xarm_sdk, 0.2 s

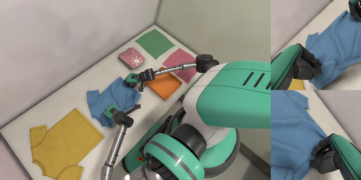R 473 -82 16, 1 0 -100, 91 42 1, 11, tips 15 34 124, 21 60 125, 4 60 125, -13 60 121, -28 62 109. L 384 148 78, 3 -1 -100, -100 7 -3, 0, tips 15 -40 125, 22 -53 126, 4 -51 126, -12 -47 122, -27 -49 109. Base. Camera 140 344 992, 26 -39 -88, -71 -69 10
right.set_servo_cartesian([473.1, -82.5, 15.8, 179.5, 0.2, 114.6])
right.set_gripper_position(94)
right.move_thumb(15.1, 34.2, 124.2)
right.move_index(21.1, 59.8, 125.1)
right.move_middle(4.1, 59.8, 125.1)
right.move_ring(-12.5, 59.9, 121.1)
right.move_little(-27.9, 62.0, 109.4)
left.set_servo_cartesian([384.4, 148.5, 77.9, -178.0, -0.2, -94.2])
left.set_gripper_position(0)
left.move_thumb(14.9, -39.9, 125.0)
left.move_index(22.2, -52.6, 126.3)
left.move_middle(4.3, -50.6, 125.6)
left.move_ring(-12.4, -47.5, 121.9)
left.move_little(-27.2, -49.3, 109.3)
base.move(0.0, 0.0, 0.0)

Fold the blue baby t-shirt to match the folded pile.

right.set_servo_cartesian([472.8, -83.2, 12.6, 179.7, 0.1, 114.6])
right.set_gripper_position(109)
right.move_thumb(14.8, 33.2, 124.4)
right.move_index(21.4, 60.8, 126.0)
right.move_middle(4.0, 60.3, 126.1)
right.move_ring(-12.5, 60.0, 121.1)
right.move_little(-27.8, 62.1, 109.4)
left.set_servo_cartesian([401.7, 148.6, 68.0, -179.5, -0.3, -94.2])
left.set_gripper_position(2)
left.move_thumb(19.5, -73.8, 107.7)
left.move_index(18.9, -32.0, 116.8)
left.move_middle(4.9, -42.2, 121.0)
left.move_ring(-12.4, -47.4, 121.9)
left.move_little(-27.1, -49.8, 109.2)
base.move(0.1, 0.2, 0.0)
